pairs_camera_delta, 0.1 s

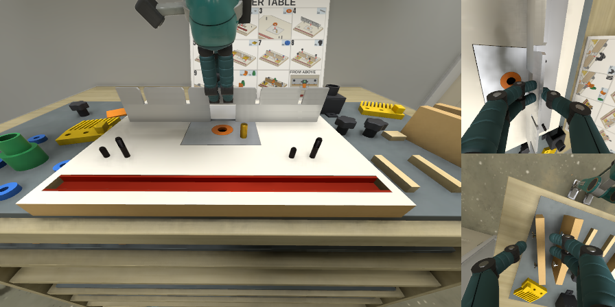R 437 -52 183, -1 79 61, -93 21 -29, 36, tips 0 -27 146, 12 26 147, -12 26 147. L -15 -112 275, 3 46 89, 0 -89 46, 1, tips 0 9 145, 12 -9 146, -12 -9 146. Base. Head 0 38. Camera 178, 0 -79 -62

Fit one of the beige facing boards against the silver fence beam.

R: position x=+0 y=+0 z=+0 grip=+1 thumb thumb_x=+0 thumb_y=+0 thumb_z=+0 index index_x=+0 index_y=+0 index_z=+0 middle middle_x=+0 middle_y=+0 middle_z=+0 | L: position x=+0 y=-4 z=-3 rotation rx=+0.4 ry=+0.0 rz=+0.0 grip=-1 thumb thumb_x=+0 thumb_y=-28 thumb_z=-17 index index_x=+0 index_y=+22 index_z=-11 middle middle_x=+0 middle_y=+22 middle_z=-12 | base forward=+0 left=+0 turn_left=+0.0
